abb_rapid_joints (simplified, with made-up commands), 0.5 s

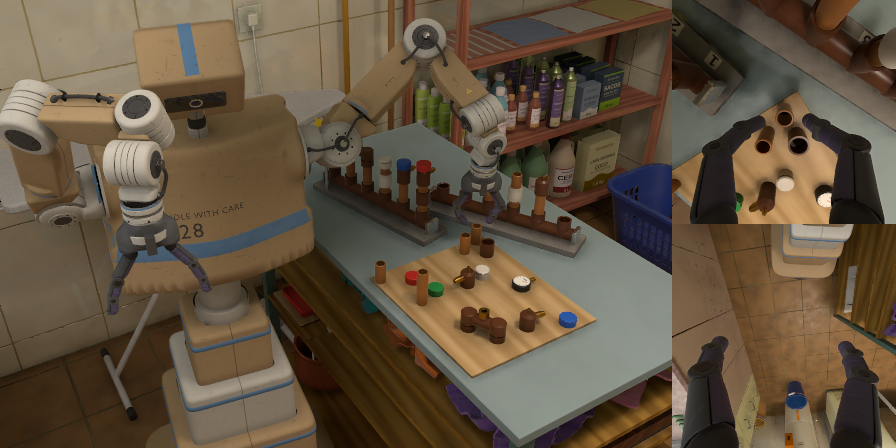R joints 149 3 -121 77 -84 60 61, 383 -143 1116, 0 0 -100, 0 100 0, 126, tips 0 -74 146, 0 74 147. L joints 30 132 -69 115 -55 16 -24, 51 630 878, -16 6 -98, 36 93 0, 43, tips 0 30 146, 0 -30 146. Torso joints 425. Base. Camera 1363 -180 1826, -80 28 -53, 35 94 -4
T_ROB_R: MoveAbsJ [148.9,3.2,-120.8,77.1,-84.1,59.9,60.6], v10, fine, tool0;
T_ROB_R: g_MoveTo 126.1;
T_ROB_R: Set_thumb [0.0,-74.4,146.1];
T_ROB_R: Set_index [0.0,73.6,146.7];
T_ROB_L: MoveAbsJ [29.5,131.9,-68.7,115.4,-54.6,16.2,-24.4], v10, fine, tool0;
T_ROB_L: g_MoveTo 43.0;
T_ROB_L: Set_thumb [0.0,29.8,146.1];
T_ROB_L: Set_index [0.0,-29.7,146.4];
Set_torso [425.3];
Set_base [0.0,0.0,0.0];

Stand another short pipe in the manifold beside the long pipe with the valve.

T_ROB_L: MoveAbsJ [29.6,129.3,-70.4,114.6,-53.4,14.0,-24.1], v40, fine, tool0;
T_ROB_L: g_MoveTo 33.0;
T_ROB_L: Set_thumb [0.0,24.4,146.1];
T_ROB_L: Set_index [0.0,-24.7,146.4];
